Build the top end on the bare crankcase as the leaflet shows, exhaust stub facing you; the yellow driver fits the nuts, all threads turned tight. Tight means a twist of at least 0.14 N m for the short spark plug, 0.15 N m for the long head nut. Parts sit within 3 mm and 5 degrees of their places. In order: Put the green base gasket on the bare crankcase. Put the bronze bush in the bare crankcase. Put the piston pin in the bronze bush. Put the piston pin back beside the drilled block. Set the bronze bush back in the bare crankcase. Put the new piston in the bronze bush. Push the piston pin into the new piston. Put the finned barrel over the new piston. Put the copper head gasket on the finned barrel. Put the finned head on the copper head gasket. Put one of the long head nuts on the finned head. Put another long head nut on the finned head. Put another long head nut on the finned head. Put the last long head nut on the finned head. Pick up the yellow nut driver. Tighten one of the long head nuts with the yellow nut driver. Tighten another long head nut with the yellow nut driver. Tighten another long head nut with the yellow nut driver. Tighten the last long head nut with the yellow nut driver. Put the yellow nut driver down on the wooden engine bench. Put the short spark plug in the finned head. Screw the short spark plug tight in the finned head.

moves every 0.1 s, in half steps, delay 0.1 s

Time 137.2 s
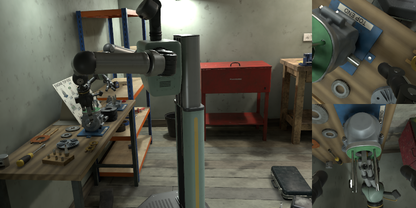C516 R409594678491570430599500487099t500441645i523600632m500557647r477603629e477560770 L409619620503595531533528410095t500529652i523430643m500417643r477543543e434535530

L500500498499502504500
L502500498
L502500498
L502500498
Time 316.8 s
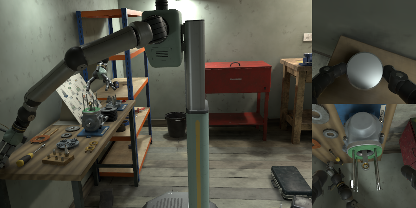C516 R409594678491570430599500486100t500440645i523602629m500558647r477603629e476514768 L323639547443581491486501599045t500533645i523414641m500471646r477412640e423532541

Li500507503r500506503
Lr500503501
L504496501
Li500501501r500503501
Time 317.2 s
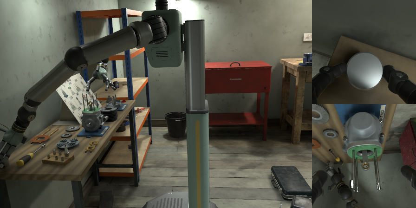C516 R409594678491570430599500486100t500440645i523602629m500558647r477603629e476514768 L323639547443581491486501599045t500533645i523422645m500471646r477417643e423532541

Lr500505502
hold
L502494498
L502488498
L504478501
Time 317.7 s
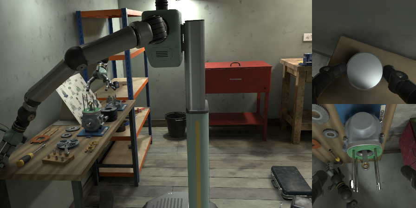C516 R409594678491570430599500486100t500440645i523602629m500558647r477603629e476514768 L323638547443581491486501599045t500533645i523422645m500471646r477422645e423531541

L504458501
L510440508
L530432531502504500500
L549432554500506500500
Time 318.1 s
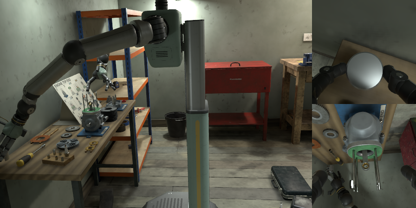C516 R409594678491570430599500487100t500440645i523602629m500558647r477603629e476514768 L326627550442581492487501599045t500533645i523422645m500471646r477422645e425522534

L557436564500506500500
L560440569500506500500
L562442571
L562442571500506498500
